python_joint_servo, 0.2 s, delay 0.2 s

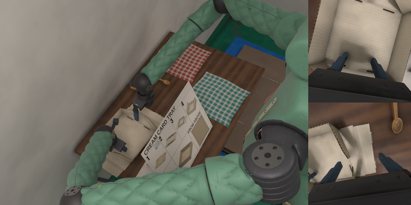R joints 70 36 -110 97 68 -59 74, 693 -138 52, 0 4 -100, -9 -100 -4, 110. L joints 69 33 -113 89 83 -39 -36, 710 75 17, -1 -35 -94, -100 5 0, 70. Torso joints 936. Base. Camera 136 738 1534, 29 -51 -81, -87 -49 -1
right.servo_j([1.225, 0.634, -1.926, 1.685, 1.186, -1.030, 1.291])
right.gripper.move(0.110)
left.servo_j([1.207, 0.576, -1.974, 1.559, 1.446, -0.679, -0.624])
left.gripper.move(0.070)
torso.move(0.936)
base.move(0.000, 0.000, 0.000)

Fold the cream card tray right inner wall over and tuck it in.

right.servo_j([1.197, 0.615, -1.934, 1.642, 1.172, -1.003, 1.283])
left.servo_j([1.203, 0.574, -1.979, 1.556, 1.424, -0.667, -0.610])
torso.move(0.934)
